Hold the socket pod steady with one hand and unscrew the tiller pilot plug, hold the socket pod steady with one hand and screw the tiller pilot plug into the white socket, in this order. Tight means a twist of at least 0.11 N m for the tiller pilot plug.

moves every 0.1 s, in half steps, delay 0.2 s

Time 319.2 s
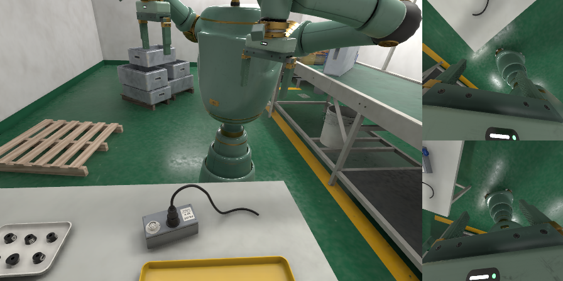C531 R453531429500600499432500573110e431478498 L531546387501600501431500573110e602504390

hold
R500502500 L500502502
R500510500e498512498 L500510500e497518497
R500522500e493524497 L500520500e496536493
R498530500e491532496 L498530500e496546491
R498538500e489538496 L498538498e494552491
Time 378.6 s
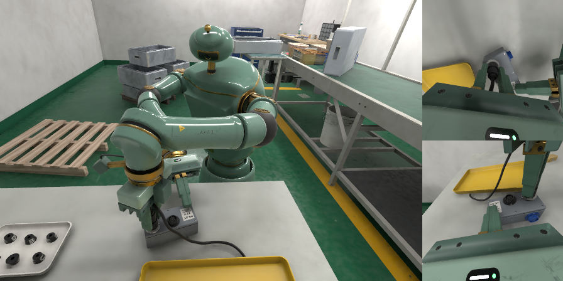C531 R485604340530539413406500467000e438578453 L468603326500600501555499584023e526563366

L500502500498608500500
L500502498498608500500
L502502498498608500500
L502502500498608502500e501514496
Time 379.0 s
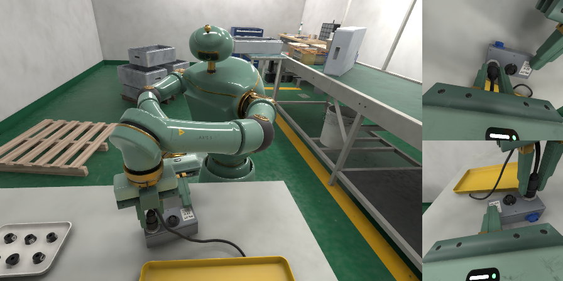C531 R484604340530539413406500467000e438578453 L468603326500600501599499516023e525567365

L500502500498608502500
L500502500500608500500
L500502500500600500500
L500502500500562500500
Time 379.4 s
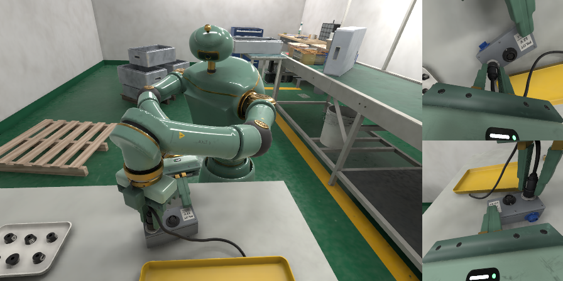C531 R485604340530539413406500467000e438578453 L468603326500600500578500437023e524571365

hold
hold
L502500500500500500500
hold
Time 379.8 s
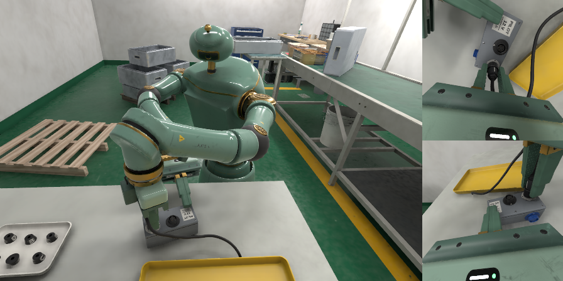C531 R485604340530539413406500467000e438578453 L468603326500600500549500413023e523572365

hold
L500500500500500500510
hold
hold
L500500498
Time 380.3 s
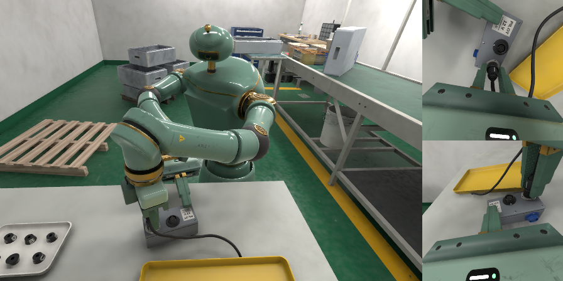C531 R485604340530539413406500467000e438578453 L468603326500600500549500413033e524572365

L500500498502492500500
L500500498502454500500
L500500500500414500500
L502500500500396500500
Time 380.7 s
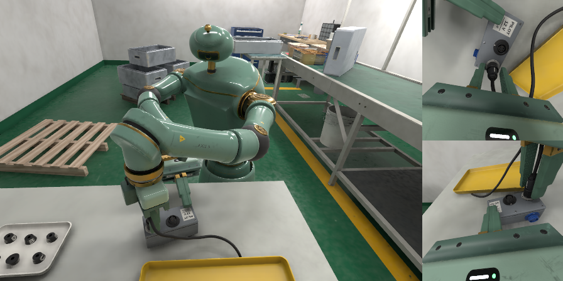C531 R485604340530539413406500467000e438578453 L468603326500600500562500421033e524571365

L502500498502392500500
L500502498502392502500
L500500500502392502500
L500500500502392500500
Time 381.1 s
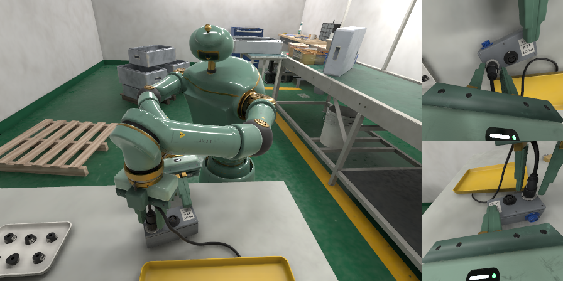C531 R484604340530539413406500467000e438578453 L468603326500600500600500492033e525568365

L500502500500392500500
L500500500500392500500
L502500498502392500500
L500500498502392500500e499478506
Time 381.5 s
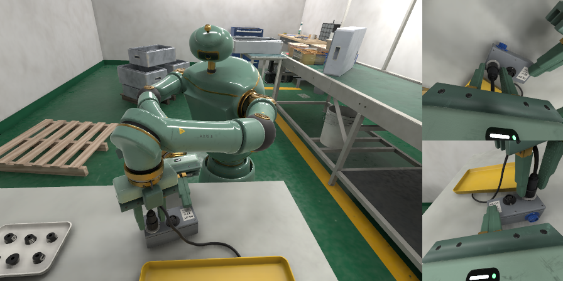C531 R485604340530539413406500467000e438578453 L468603326500600500573500569033e526564365

L500500500502392502500
L500500500500392502500
L502500500500400500500
L500500500502440500500
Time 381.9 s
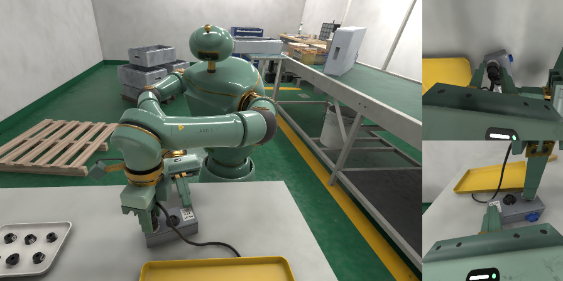C531 R485604340530539413406500467000e438578453 L468603326500600500497500600033e527560366

L500500500502480500500
hold
L500502498500500502494
L500502498
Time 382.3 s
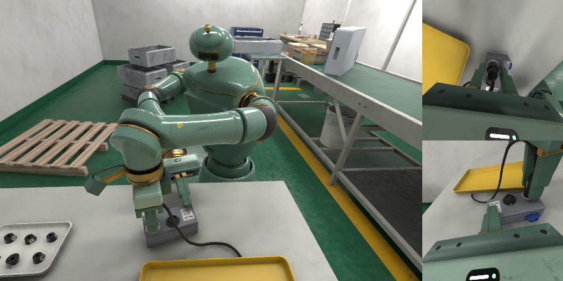C531 R485604340530539413406500467000e438578453 L468603326501600501470500596033e526558367

hold
L500500500500500500494
hold
L500500500500500500494
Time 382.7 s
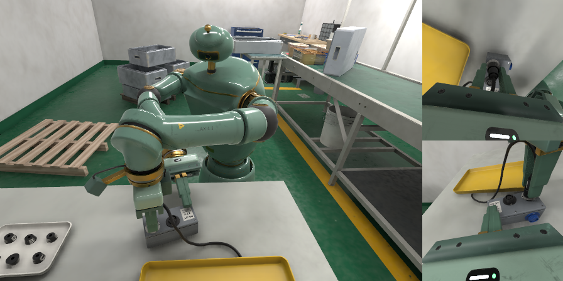C531 R485604340530539413406500467000e438578453 L468603326500600501470499595024e527559367

hold
L500500500500500500494
L500500500500508500500
L500502500498546500500
L500502500498588500500e503506497
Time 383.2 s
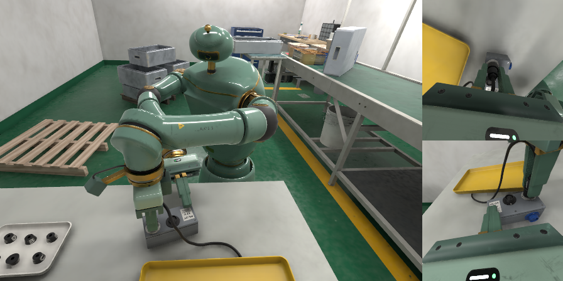C531 R485604340530539413406500467000e438578453 L468603326500600501471499596023e527559367

L500502500498606498500
L500502500498608498500
L502502498498608500500
L502502498498608500500
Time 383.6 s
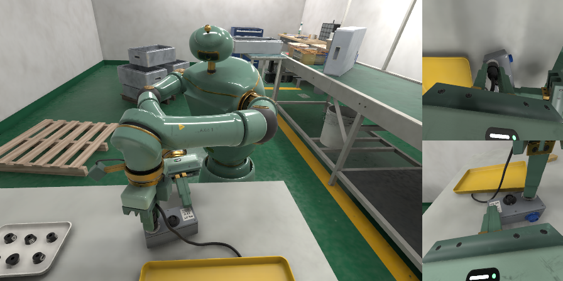C531 R484604340530539413406500467000e438578453 L468603326500600501536499593023e526561366

L502502498498608500500
L500502500498608500500
L500502500498608500500
L500502500498608500500
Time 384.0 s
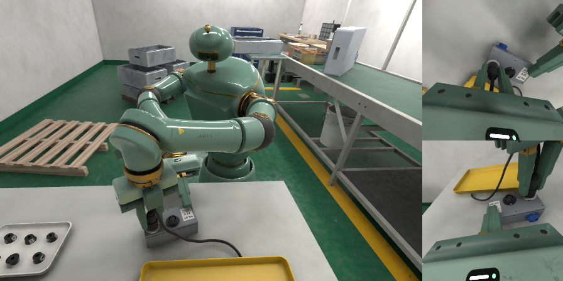C531 R484604340530539413406500467000e438578453 L468603326500600501589499545023e526565365

L500502500498608502500
L502502500500608502500
L502502500500608500500
L500502500500600500500e496512501
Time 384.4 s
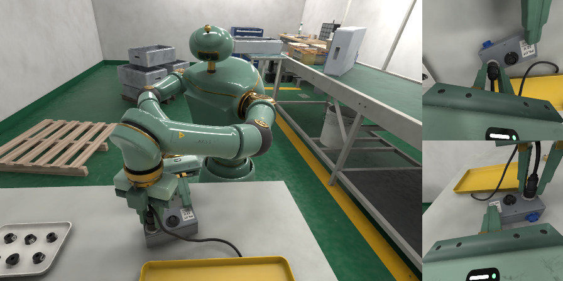C531 R485604340530539413406500467000e438578453 L468603326500600500589500454023e525571365

L500502500500562500500
hold
hold
L502500500500500500500
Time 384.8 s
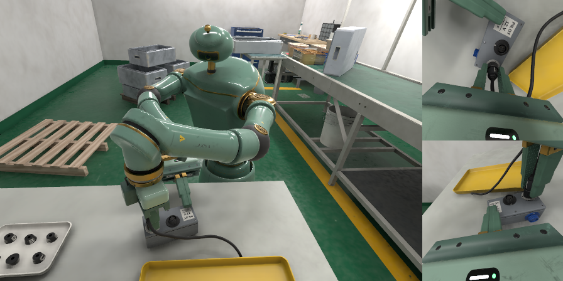C531 R485604340530539413406500467000e438578453 L468603326500600500549500413023e524572365

hold
L502500500500500500510
hold
L500500498
hold
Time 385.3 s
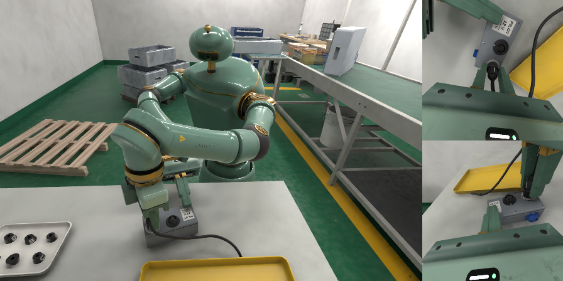C531 R485604340530539413406500467000e438578453 L468603326500600500549500413033e524572365

L498500500502494500500
L500500500502454500500
L500500500500412500500
L502500498500396500500
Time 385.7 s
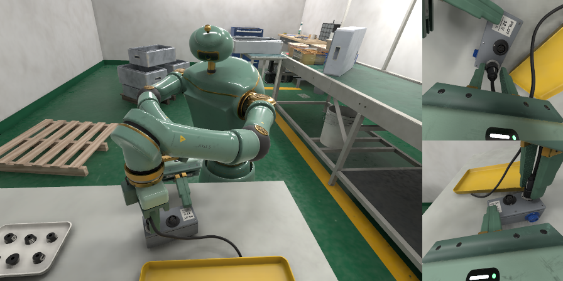C531 R485604340530539413406500467000e438578453 L468603326500600501555501416033e524571365

L502500498502392500500
L500500498502392500500
L500500500502392500500
L500500500500392502500
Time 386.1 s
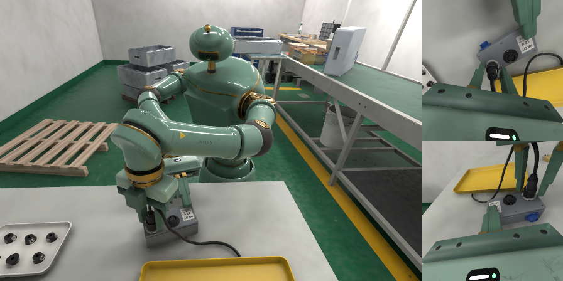C531 R484604340530539413406500467000e438578453 L468604326500600500598500481033e525567365

L500500500500392502500
L500500500502392500500
L500500498502392500500
L500500500502392500500
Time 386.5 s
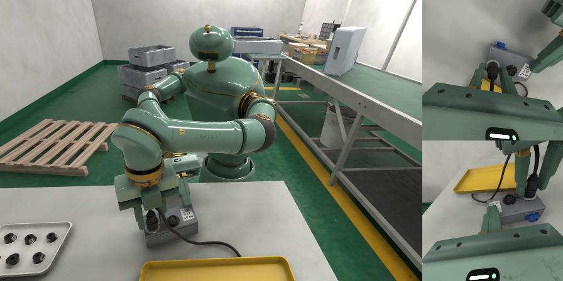C531 R485604340530539413406500467000e438578453 L468603326500600500580500561033e526564365

L502500500502392500500e501476506
L500500500500392502500
L500500498500400502500
L502502498502438500500
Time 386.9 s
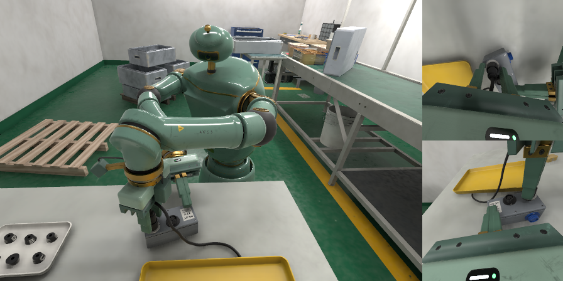C531 R485604340530539413406500467000e438578453 L468603326500600500508500600033e527559367

hold
L500500500500498500500
L500500500500500500492
hold
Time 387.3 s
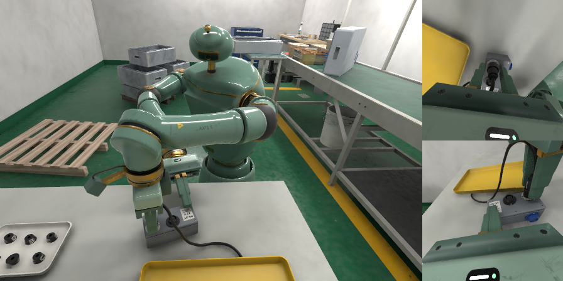C531 R485604340530539413406500467000e438578453 L468603326500600501470500595033e526558367

L500502500500502500492
hold
L502502500500508500500
L502502500500544500500
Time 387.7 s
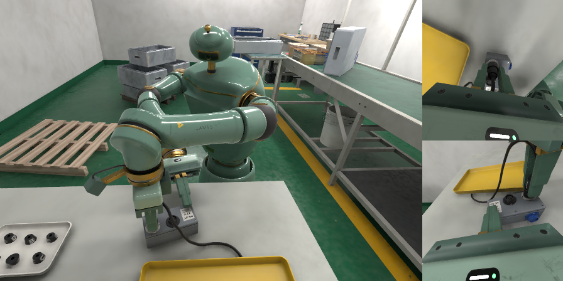C531 R485604340530539413406500467000e438578453 L468603326500600501471500596023e526558367

L500502500498582500492
L500502500498598500500
L500504498500602500500
L500504498498602500500e499512496
